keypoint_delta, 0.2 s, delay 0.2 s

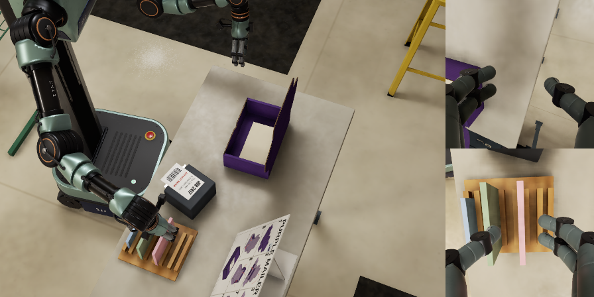R -229 1633 703, 9 97 22, 93 0 -37, 43, tips 0 -30 145, 12 29 147, -12 29 147. L 14 1659 1350, 2 94 -33, 27 31 91, 56, tips 0 37 146, 12 -35 147, -12 -35 147. Base. Camera 1767, -3 86 51, 100 3 0

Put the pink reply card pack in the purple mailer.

R500528500500500502500500501t500500500i500500500m500499500 L499500500499498495501501504i500500500m500500500 B500500500
